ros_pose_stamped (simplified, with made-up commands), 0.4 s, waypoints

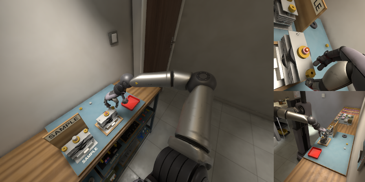R 477 -210 132, -1 0 -100, 73 68 0, 27, tips 13 19 105, 20 59 105, 5 60 105, -8 34 56. Base. Camera 111 -60 583, 54 -51 -67, -69 -73 0
pose: {position: {x: 0.4769, y: -0.2102, z: 0.1318}, orientation: {x: -0.398, y: -0.917, z: 0.001, w: 0.004}}
gripper: {position: 0.0274}
thumb: {thumb_x: 0.0127, thumb_y: 0.0193, thumb_z: 0.1047}
index: {index_x: 0.0198, index_y: 0.0591, index_z: 0.1053}
middle: {middle_x: 0.0051, middle_y: 0.0596, middle_z: 0.1050}
ring: {ring_x: -0.0081, ring_y: 0.0338, ring_z: 0.0556}
base: {forward: 0.0000, left: 0.0000, turn_left: 0.000}

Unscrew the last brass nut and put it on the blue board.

pose: {position: {x: 0.4766, y: -0.2108, z: 0.1202}, orientation: {x: -0.398, y: -0.917, z: 0.001, w: 0.004}}
gripper: {position: 0.0123}
thumb: {thumb_x: 0.0128, thumb_y: 0.0274, thumb_z: 0.1048}
index: {index_x: 0.0198, index_y: 0.0514, index_z: 0.1054}
middle: {middle_x: 0.0051, middle_y: 0.0512, middle_z: 0.1051}
ring: {ring_x: -0.0081, ring_y: 0.0338, ring_z: 0.0548}
base: {forward: -0.0002, left: 0.0001, turn_left: 0.000}
